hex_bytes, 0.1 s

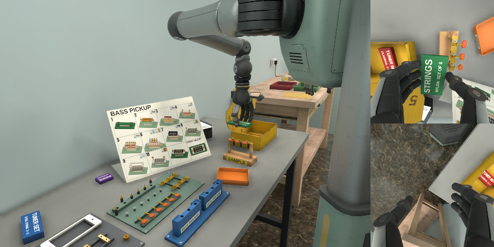R 643 260 1250, 0 100 0, -100 0 -9, 79, tips 0 -49 145, 23 48 147, 0 48 147, -23 48 147. L 238 354 1103, 1 100 2, -68 2 -73, 48, tips 0 36 145, 23 -30 146, 0 -30 146, -23 -30 147. Base. Camera 516, -1 31 95, 100 4 0

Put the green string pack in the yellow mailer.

8008008008008008005D48008008008008008008008008008008008007D56BA82380B7F47C5BAD800800800800800800800800800800800800800800800
